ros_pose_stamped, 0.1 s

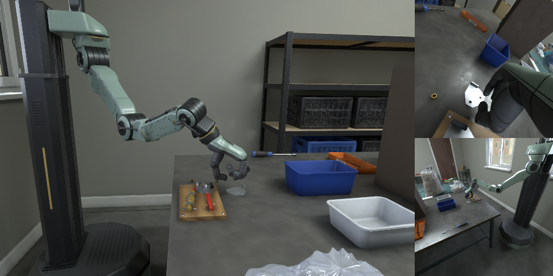R 564 -531 46, 2 4 -100, 99 -16 1, 6, tips 22 38 129, 24 74 130, 7 52 89, -13 48 80. Base. Camera 316 -1266 361, 22 95 -22, 97 -22 1
pose: {position: {x: 0.5643, y: -0.5312, z: 0.0461}, orientation: {x: -0.761, y: -0.648, z: -0.019, w: 0.008}}
gripper: {position: 0.0061}
thumb: {thumb_x: 0.0222, thumb_y: 0.0378, thumb_z: 0.1288}
index: {index_x: 0.0237, index_y: 0.0742, index_z: 0.1304}
middle: {middle_x: 0.0075, middle_y: 0.0519, middle_z: 0.0894}
ring: {ring_x: -0.0134, ring_y: 0.0481, ring_z: 0.0798}
base: {forward: 0.0000, left: 0.0000, turn_left: 0.000}

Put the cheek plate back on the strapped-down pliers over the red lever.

pose: {position: {x: 0.6035, y: -0.5190, z: 0.0379}, orientation: {x: -0.772, y: -0.635, z: -0.022, w: -0.015}}
gripper: {position: 0.0060}
thumb: {thumb_x: 0.0221, thumb_y: 0.0381, thumb_z: 0.1287}
index: {index_x: 0.0236, index_y: 0.0750, index_z: 0.1301}
middle: {middle_x: 0.0074, middle_y: 0.0520, middle_z: 0.0897}
ring: {ring_x: -0.0134, ring_y: 0.0481, ring_z: 0.0799}
